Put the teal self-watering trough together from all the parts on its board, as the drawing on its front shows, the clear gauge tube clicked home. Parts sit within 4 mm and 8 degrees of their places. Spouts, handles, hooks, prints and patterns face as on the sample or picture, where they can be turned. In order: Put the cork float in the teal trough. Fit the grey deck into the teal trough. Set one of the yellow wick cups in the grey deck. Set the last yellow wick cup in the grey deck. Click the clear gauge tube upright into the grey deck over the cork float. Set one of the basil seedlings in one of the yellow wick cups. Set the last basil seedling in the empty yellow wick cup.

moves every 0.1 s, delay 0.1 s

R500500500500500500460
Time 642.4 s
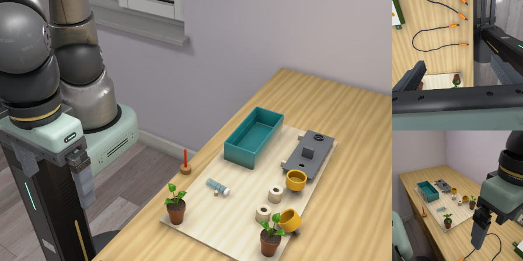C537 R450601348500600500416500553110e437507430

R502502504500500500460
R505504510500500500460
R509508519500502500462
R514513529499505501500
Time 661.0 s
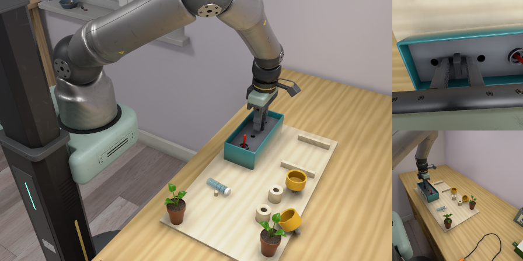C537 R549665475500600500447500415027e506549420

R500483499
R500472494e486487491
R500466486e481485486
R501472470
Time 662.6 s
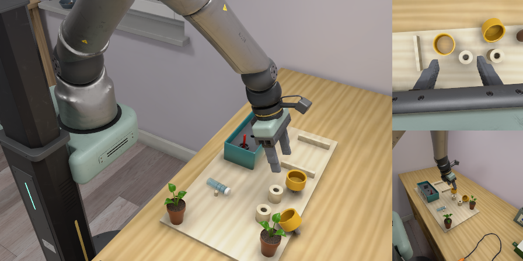C537 R553651419531594482450500413063e477531404

R505501460492498486500e488509478
R504504461493499487500e487518468
R504508464494499489500
R503511474496499493500
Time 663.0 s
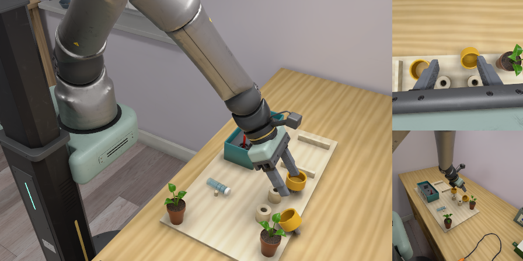C537 R555652399552581472452500412063e472534396

R502511486
R501507495
hold
hold
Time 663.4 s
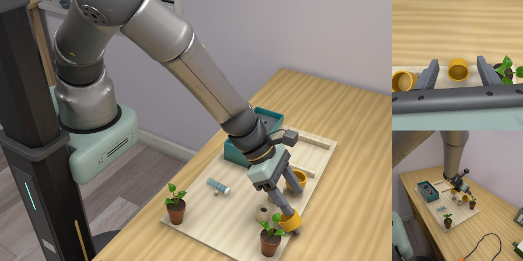C537 R556656391557577470453500412063e470541388

hold
R500493500
R500490500
R501509501
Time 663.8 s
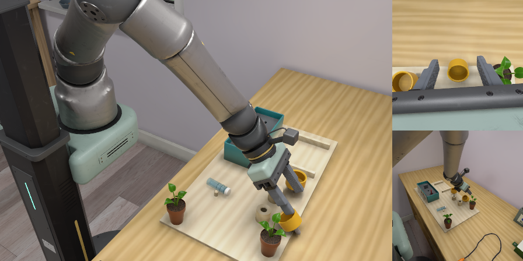C537 R556654391557576469453500412063e470540389

R502532502500500500497
R501539501500500500496
R500534501500500500497e510534481
R500525500
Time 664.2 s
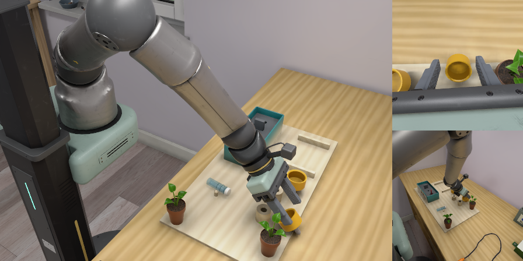C537 R556667392557577469453500412058e474549384

R500516500500500500497
R500507500
R500503500500500500497
R500500500
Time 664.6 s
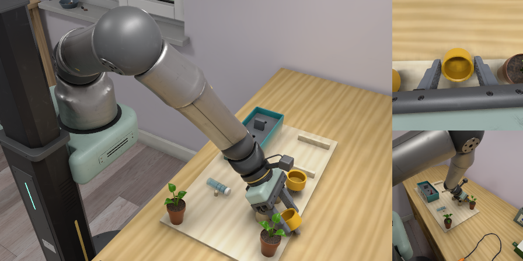C537 R557673391557576469453500412052e476557380

R500499501500500500497
hold
R500500500500500500497
R500496500
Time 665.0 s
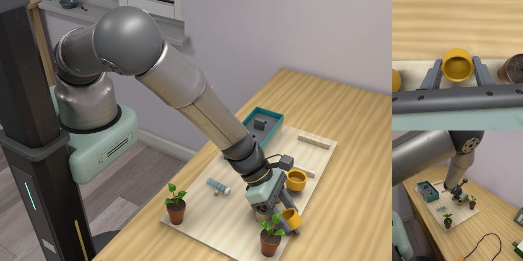C537 R557673392557576469453500412049e476557380

R500489500
R500479505
R500469512
R499467524502504502500e501466527
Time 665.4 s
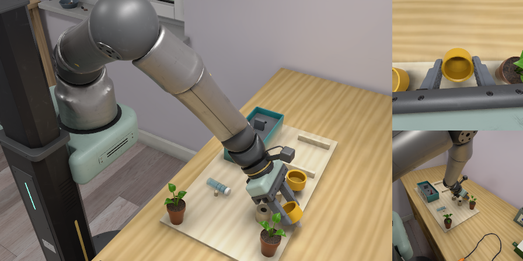C537 R557666393557576469453500412049e475552382

R499471535504510506500e510466537
R499477543505515509500e517471542
R498482546507519510500e519480539
R497486548509521510500e519489531
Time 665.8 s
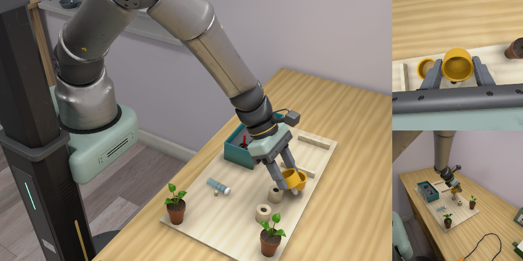C537 R556654409544583466438500421049e478538397

R497490549510521509500e519497523
R497492551510521509500e519503517
R497492551511521509500e518507513
R497492551512521508500e517508511
